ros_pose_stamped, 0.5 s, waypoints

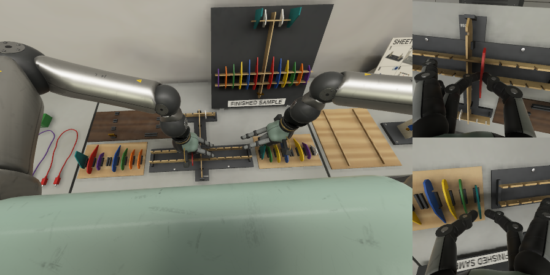R 372 -271 82, 0 14 -99, 0 99 14, 12, tips 0 -16 144, 23 102 129, 0 14 146, -23 100 131. L 355 40 73, 1 -14 -99, 0 99 -14, 0, tips 0 9 144, 23 -85 143, 0 -6 146, -23 -83 144. Base. Camera 117 -5 682, 45 -3 -89, -6 -100 0
right_pose: {position: {x: 0.3719, y: -0.2710, z: 0.0823}, orientation: {x: -0.001, y: -0.997, z: -0.072, w: 0.002}}
right_gripper: {position: 0.0119}
right_thumb: {thumb_x: 0.0000, thumb_y: -0.0156, thumb_z: 0.1445}
right_index: {index_x: 0.0230, index_y: 0.1024, index_z: 0.1294}
right_middle: {middle_x: 0.0000, middle_y: 0.0140, middle_z: 0.1463}
right_ring: {ring_x: -0.0230, ring_y: 0.1004, ring_z: 0.1312}
left_pose: {position: {x: 0.3554, y: 0.0404, z: 0.0726}, orientation: {x: 0.002, y: 0.998, z: -0.068, w: 0.003}}
left_gripper: {position: 0.0000}
left_thumb: {thumb_x: 0.0000, thumb_y: 0.0089, thumb_z: 0.1441}
left_index: {index_x: 0.0230, index_y: -0.0847, index_z: 0.1426}
left_middle: {middle_x: 0.0000, middle_y: -0.0062, middle_z: 0.1461}
left_ring: {ring_x: -0.0230, ring_y: -0.0832, ring_z: 0.1436}
base: {forward: 0.0000, left: 0.0000, turn_left: 0.000}

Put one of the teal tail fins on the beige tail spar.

right_pose: {position: {x: 0.3718, y: -0.2715, z: 0.0703}, orientation: {x: -0.001, y: -0.997, z: -0.072, w: 0.002}}
right_gripper: {position: 0.0121}
right_thumb: {thumb_x: 0.0000, thumb_y: -0.0158, thumb_z: 0.1444}
right_index: {index_x: 0.0230, index_y: 0.1025, index_z: 0.1296}
right_middle: {middle_x: 0.0000, middle_y: 0.0135, middle_z: 0.1467}
right_ring: {ring_x: -0.0230, ring_y: 0.1032, ring_z: 0.1285}
left_pose: {position: {x: 0.3557, y: 0.0403, z: 0.0595}, orientation: {x: 0.002, y: 0.998, z: -0.069, w: 0.003}}
left_thumb: {thumb_x: 0.0000, thumb_y: -0.0107, thumb_z: 0.1331}
left_index: {index_x: 0.0230, index_y: -0.0854, index_z: 0.1420}
left_middle: {middle_x: 0.0000, middle_y: 0.0247, middle_z: 0.1271}
left_ring: {ring_x: -0.0230, ring_y: -0.0876, ring_z: 0.1402}
